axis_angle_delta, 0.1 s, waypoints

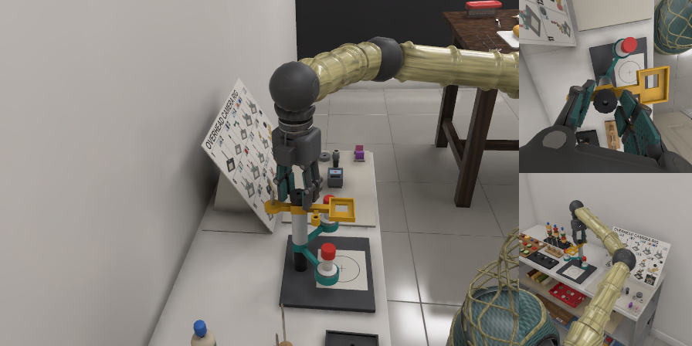R 770 264 1006, 0 0 -100, -89 45 0, 45. Camera 706 971 1529, 16 -82 -55, -99 -14 -8

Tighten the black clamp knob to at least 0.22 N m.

gripper: 2.6
